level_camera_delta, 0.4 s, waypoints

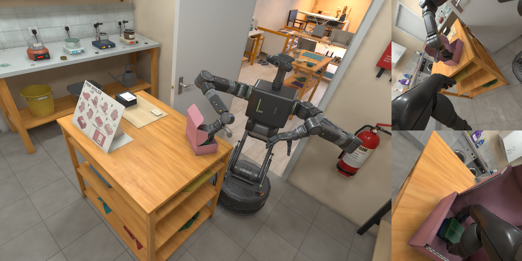R 159 909 1087, -9 97 25, -94 0 -33, 49, tips 15 14 124, 23 77 125, 6 78 126, -10 43 56, -22 42 51. L 553 786 924, -13 97 -22, 90 2 -44, 96, tips 15 12 123, 21 -105 124, 4 -106 125, -12 -107 122, -28 -103 103. Base. Camera 1807, 7 60 79, 99 -11 0

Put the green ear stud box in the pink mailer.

R500508500500498499486t502523496i499488498m499489497r500500500l500500500 L500500500501499500499t500500500i500500500m500500500r500500500l500499500 B500500501
